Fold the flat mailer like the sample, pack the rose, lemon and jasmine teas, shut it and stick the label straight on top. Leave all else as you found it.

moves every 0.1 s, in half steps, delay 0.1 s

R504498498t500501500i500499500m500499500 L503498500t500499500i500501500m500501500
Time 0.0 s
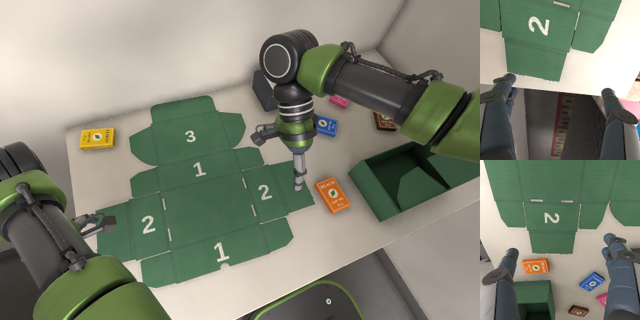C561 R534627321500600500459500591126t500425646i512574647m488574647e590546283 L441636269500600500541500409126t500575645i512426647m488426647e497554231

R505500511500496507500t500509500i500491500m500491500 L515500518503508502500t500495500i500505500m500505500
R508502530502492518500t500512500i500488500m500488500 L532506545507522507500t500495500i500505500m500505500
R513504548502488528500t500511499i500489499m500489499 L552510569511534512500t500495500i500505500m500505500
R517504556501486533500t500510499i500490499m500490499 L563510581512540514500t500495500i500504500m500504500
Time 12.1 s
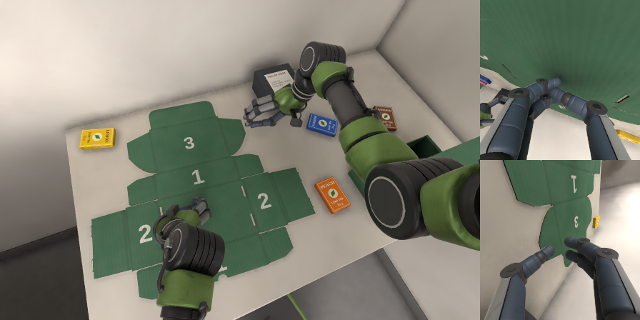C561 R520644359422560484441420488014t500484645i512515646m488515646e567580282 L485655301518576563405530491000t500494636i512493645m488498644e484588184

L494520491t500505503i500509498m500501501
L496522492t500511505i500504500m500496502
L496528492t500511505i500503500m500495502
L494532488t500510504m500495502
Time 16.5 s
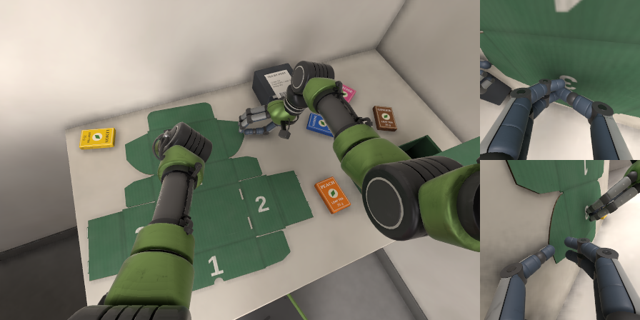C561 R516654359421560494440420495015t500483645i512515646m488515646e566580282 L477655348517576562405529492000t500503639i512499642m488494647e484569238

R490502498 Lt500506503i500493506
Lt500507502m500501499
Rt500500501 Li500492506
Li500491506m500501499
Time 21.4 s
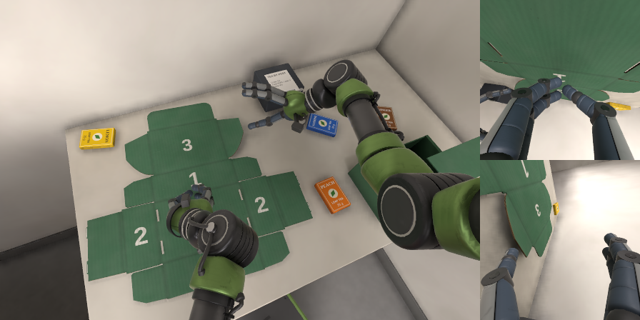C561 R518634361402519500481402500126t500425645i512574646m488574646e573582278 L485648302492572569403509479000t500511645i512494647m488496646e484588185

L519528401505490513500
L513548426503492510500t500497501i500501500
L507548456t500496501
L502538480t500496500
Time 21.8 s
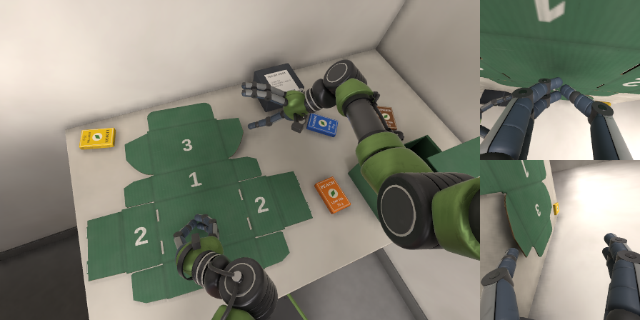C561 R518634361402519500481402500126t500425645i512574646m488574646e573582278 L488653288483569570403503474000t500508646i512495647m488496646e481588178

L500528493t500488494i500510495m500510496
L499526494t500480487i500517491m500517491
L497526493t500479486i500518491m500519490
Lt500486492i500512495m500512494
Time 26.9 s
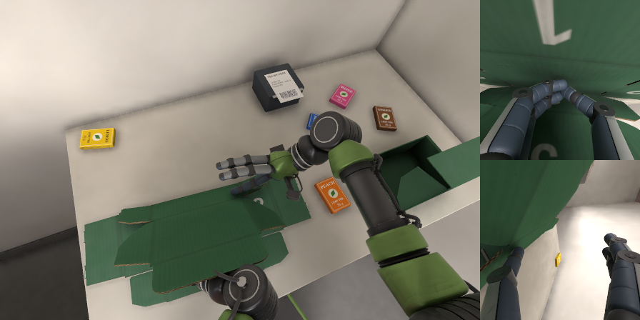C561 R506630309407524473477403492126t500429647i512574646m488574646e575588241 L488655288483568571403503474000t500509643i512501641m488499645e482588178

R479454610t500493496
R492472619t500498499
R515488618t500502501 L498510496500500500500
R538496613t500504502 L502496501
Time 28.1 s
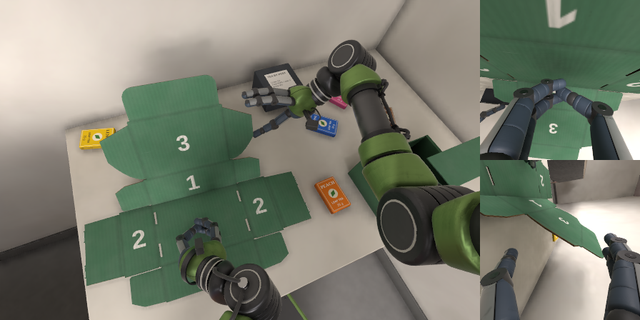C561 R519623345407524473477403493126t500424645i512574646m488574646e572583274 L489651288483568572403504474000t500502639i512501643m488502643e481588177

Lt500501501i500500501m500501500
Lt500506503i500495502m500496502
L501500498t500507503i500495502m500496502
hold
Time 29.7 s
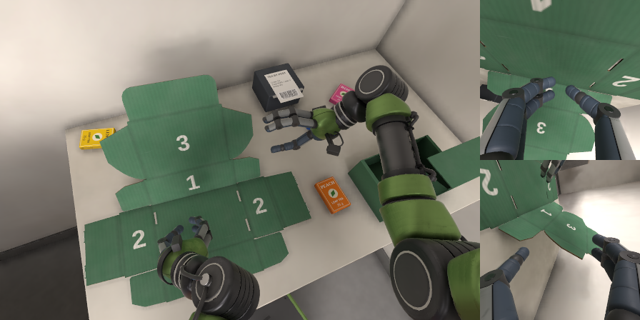C561 R532627329405531490469405500090t500446645i512553647m488553647e574588248 L480647285494577563406516471015t500517646i512485647m488485647e481587172

R464526384484526484500t500512500i500489500m500489500 L441492480481496472500
R439522396477516484500t500512500i500489500m500489500 L441492480481496472500t500499500
R427518409471506479500t500512500i500488500m500488500 L442492481481496472500
R427516419468500475500t500512500i500488500m500488500 L443492480481496472500
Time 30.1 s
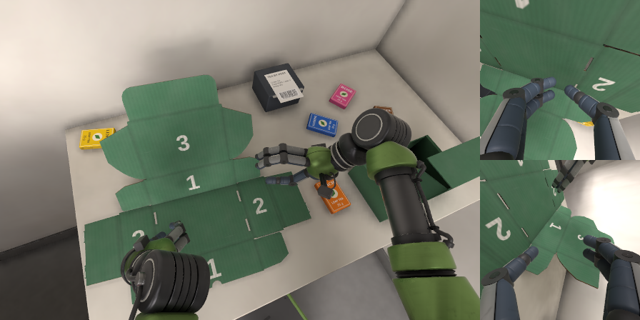C561 R523631310408540498460409515062t500461646i512540647m488540647e575586229 L470646281506584554410528466014t500516645i512486647m488485647e483587171

R433512428470500469500t500512500i500488500m500488500 L443494480481496472500
R438510435475504465500t500512500i500488500m500488500 L443492480481496472500
R444508441480508462500t500512500i500488500m500488500 L443492480481494472500
R448508446488512462500t500511500i500487500m500487500 L443492480481494472500
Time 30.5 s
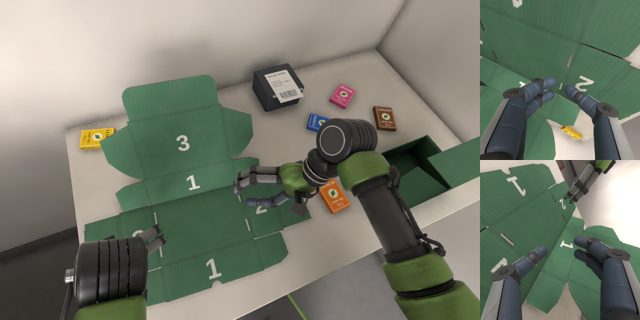C561 R513634300416554492446420528036t500474646i512527647m488527647e579586228 L462645278519587545416538461014t500516646i512486647m488485647e485587175

R454506451495518462500t500505500i500494500m500494500 L443494480481496472500
R460504457505522465500t500504500i500494500m500494500 L449494481481496475500
R464504460511526466500t500504499i500497499m500497499 L466496489487498484500
R468504463515528469500t500501500i500498500m500498500 L485496494
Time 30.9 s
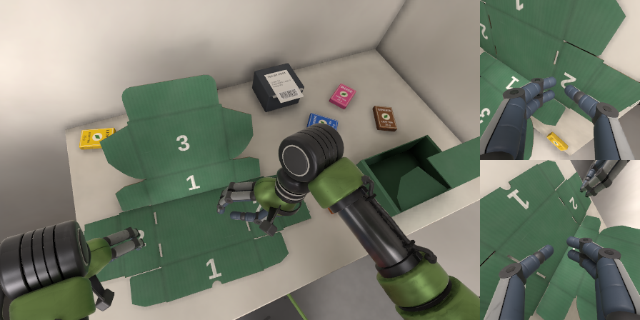C561 R505636292432573501432436537017t500483645i512517647m488517647e586586231 L452644275533588536425547454014t500516646i512486647m488485647e482588184

R468504463516528470500i500499500m500499500
R469504461517530473500i500499500m500499500
R466504459521530481500
R464506457527532490500
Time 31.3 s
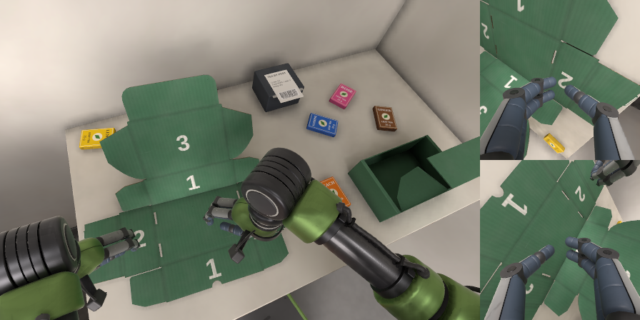C561 R499637286447582520429444543016t500483646i512516647m488516647e589586236 L452644275533588535425547453014t500516646i512486647m488485647e482588185

R462508456530532496500
R462510453530530502500
R460510450530528509500
R454512443527526517500
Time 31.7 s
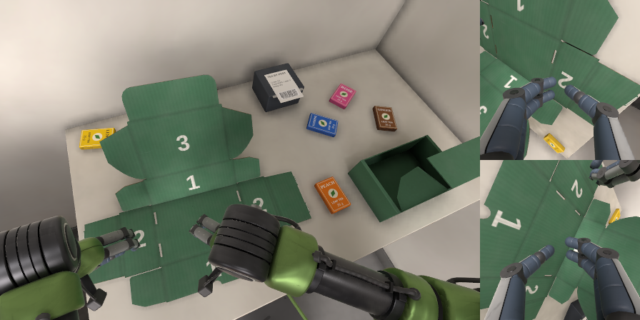C561 R493638279453577544437436544016t500483646i512516647m488516647e591586241 L451644275533588535425547453014t500516646i512486647m488485647e482588185

R446514435522524528500
R437516426516520533500
R428518418508520530500
R430516419501518523500
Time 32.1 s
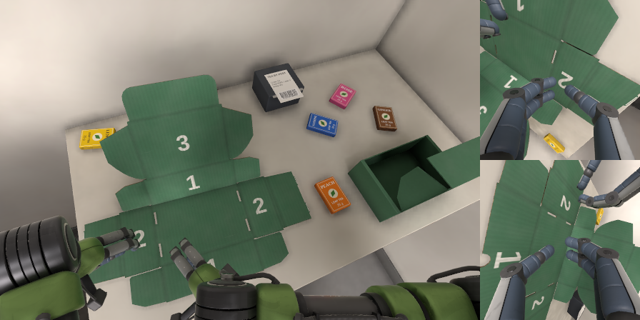C561 R482641267449563559454422543016t500483646i512516647m488516647e588587246 L452644275533588535425547453014t500516646i512486647m488485647e482588185

R450510443
hold
hold
hold
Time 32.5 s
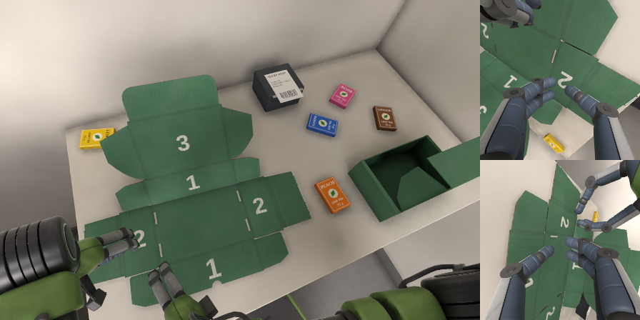C561 R475642260449560561461420546016t500483646i512516647m488516647e582587247 L451644275533588535425547453014t500516646i512486647m488485647e482588185

R503498500
hold
hold
hold
R502500501
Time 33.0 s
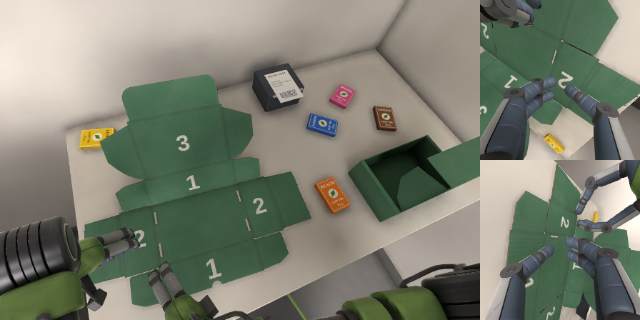C561 R476642260449560561461420546016t500483646i512516647m488516647e582587247 L451644275533588535425547453014t500516646i512486647m488485647e482588185

hold
hold
R503500500
hold
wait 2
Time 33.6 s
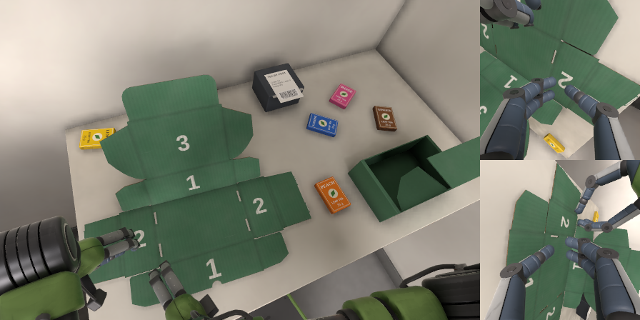C561 R476642261449560561461420546016t500483646i512516647m488516647e583587247 L451644275533588535425547453014t500516646i512486647m488485647e482588185

B500500494
B501500480
B501500462
B502499448
B502499439
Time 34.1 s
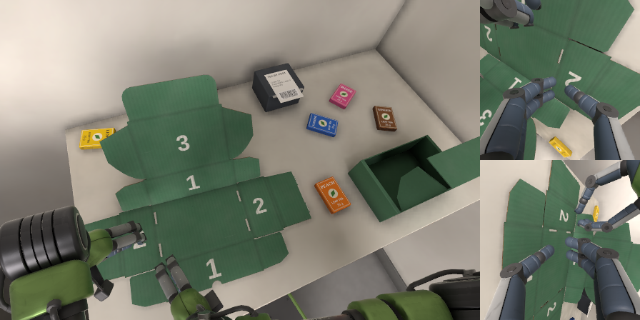C561 R481642266454560565464420549016t500483646i512516647m488516647e587587243 L457644282536588532422547459014t500516646i512486647m488485647e481588191

B503499435
B502499437
B502499445
B501500458
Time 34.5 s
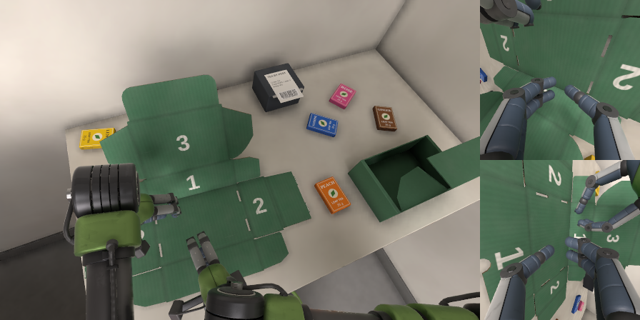C561 R495642277467560572474420555016t500483646i512516647m488516647e595587234 L475644297541588525415547475014t500516646i512486647m488485647e481588203

B501500475
hold
hold
hold
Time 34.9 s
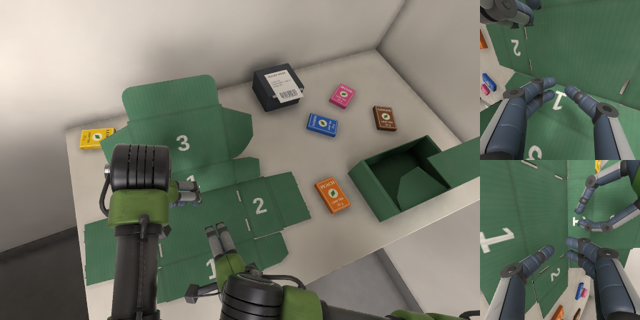C561 R500642280471560574478420556016t500483646i512516647m488516647e596587232 L481644301543588522414547480014t500516646i512486647m488485647e481588206

hold
hold
R497500493 L506518495
R493502490 L510538490500498500500
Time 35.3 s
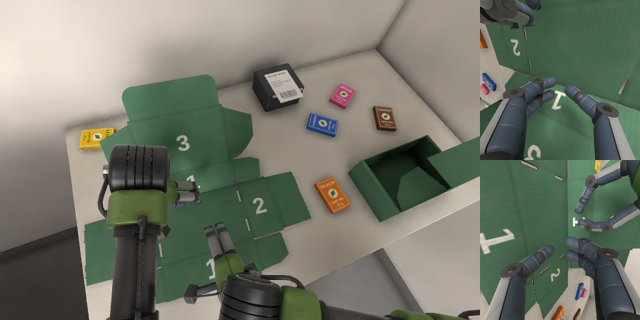C561 R499642280471560574478420556016t500483646i512516647m488516647e596587232 L481644301543588522414547480014t500516646i512486647m488485647e481588206

R490504486 L515554486
R490506486 L515556486500496500500
R490506486 L508550489
R490506486 L503542492
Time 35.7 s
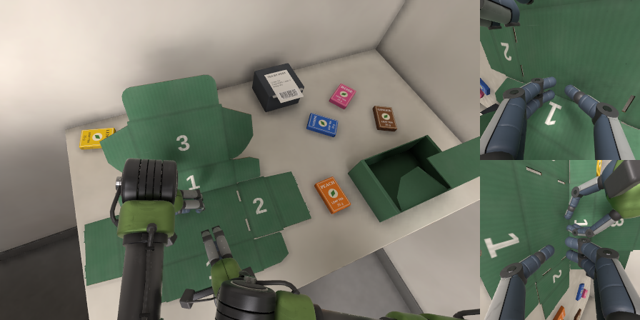C561 R497643277471560574478420556016t500483646i512516647m488516647e594587233 L483654299542588523414547479014t500516646i512486647m488485647e481588204

R490504486 L496538495
R490504486 L495542497
R489506488500498500500 L484536508t500508504
R489506488 L474528523t500514506
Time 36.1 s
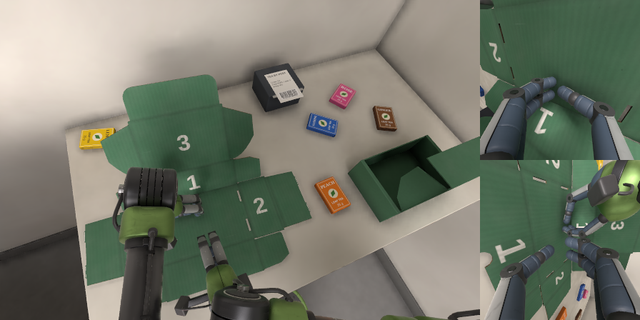C561 R495644275471560574478420556016t500483646i512516647m488516647e593587233 L481658299542588523414547479000t500502639i512485647m488485647e481588205

R490506490 L463522538t500520509i500501500
R489506492 L456520545t500524510
R489506492 L452520544t500528511i500505499
R487506491 L450520543t500532511i500506499
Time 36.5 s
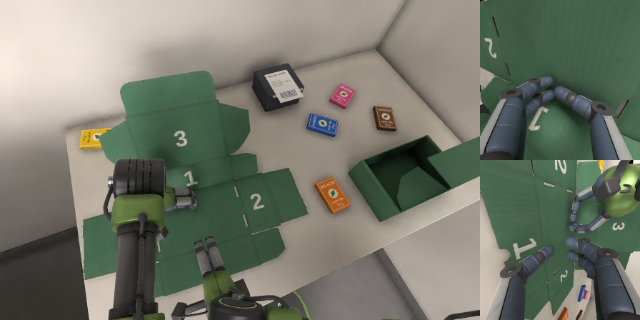C561 R494645273471560574478420556016t500483646i512516647m488516647e591588233 L475658305543587523415548479000t500500638i512481648m488485647e480587213

R485506490 L450520540t500535512i500507499
R485506490 L450520540t500539512i500508498
R486506488 L450520540t500542512
R488508489 L452522540t500544511i500507498
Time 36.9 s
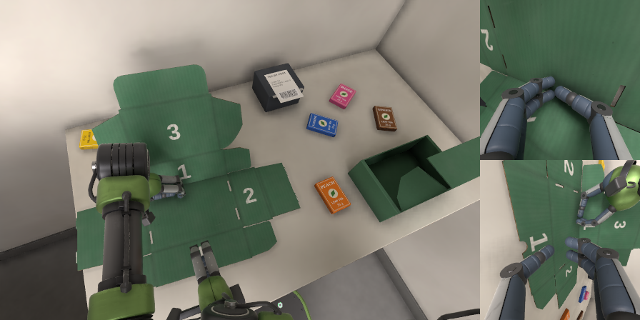C561 R492646270471560574478420556016t500483646i512516647m488516647e589588234 L468658312543587523415548479000t500501639i512486647m488485647e477586221

R487508491500498500500 L470520525t500545510
R486506492 L486520510t500546509i500499500m500501500
L498522499t500545509i500497501
R494502498 Li500496501
